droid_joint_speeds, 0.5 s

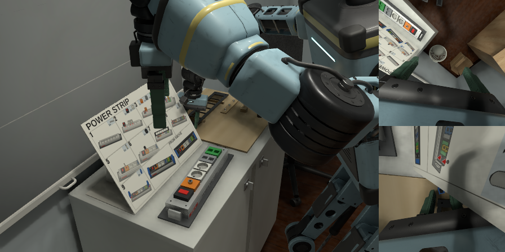R joints 93 61 -106 97 -102 57 -40, 461 -369 46, 8 5 -100, 98 -17 7, 31. L joints 123 40 -75 84 -80 115 -133, 509 263 460, 0 0 -100, 0 100 0, 110. Torso joints 473. Base. Camera 457 838 753, 1 -86 -51, -100 1 -2

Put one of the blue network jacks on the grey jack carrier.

[-0.05, -0.03, -0.01, -0.05, -0.02, -0.04, 0.00, 0.72, 0.00, 0.00, 0.00, 0.00, 0.00, 0.00, 0.00, 0.00, 0.000, 0.000, 0.000, 0.000]
